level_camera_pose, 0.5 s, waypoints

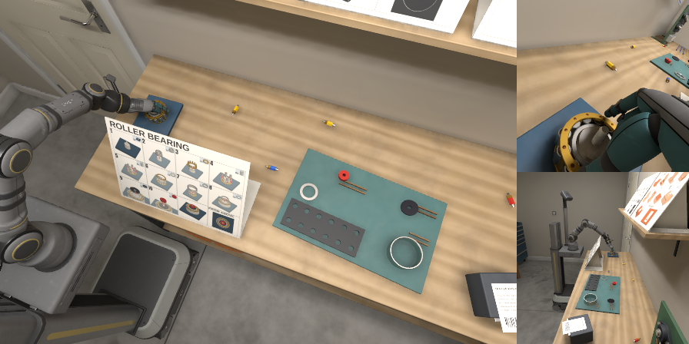R -412 940 611, 7 94 33, 99 -2 -13, 57, tips 12 -8 104, 12 87 105, 5 37 62. Base. Camera 1871, -5 93 36, 100 5 0
R397735403507594533599498487057t500500500i500500500m500500500 B500500500

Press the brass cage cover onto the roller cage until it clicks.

R396732403507594533599498487057i500500501m500499499
